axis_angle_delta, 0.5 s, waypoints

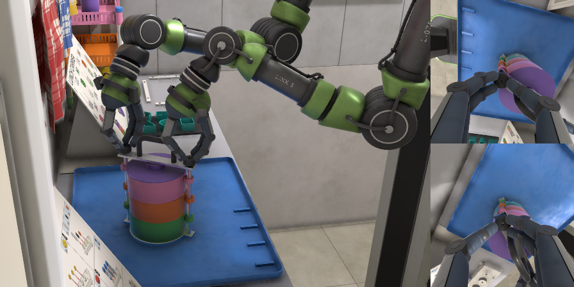R 633 -1 215, -1 0 -100, -76 -65 1, 12, tips 0 -16 145, 12 14 146, -12 14 147. L 505 74 214, -1 0 -100, 99 11 -1, 13, tips 0 15 145, 12 -15 147, -12 -15 147. Base. Camera 660 1103 761, -18 -87 -45, -98 19 2

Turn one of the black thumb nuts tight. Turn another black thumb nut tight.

right position: 0.0 0.1 0.4; rotation: 0.01 -0.01 1.00 60.6; gripper: 1.1; thumb: 0.0 0.1 0.0; index: 0.0 0.0 0.0; middle: 0.0 0.0 0.0
left position: 0.1 0.0 0.5; rotation: 0.00 -0.01 1.00 60.7; gripper: 1.2; thumb: 0.0 0.0 0.0; index: 0.0 0.1 0.0; middle: 0.0 0.0 -0.1
base: 0.0 0.0 0.0
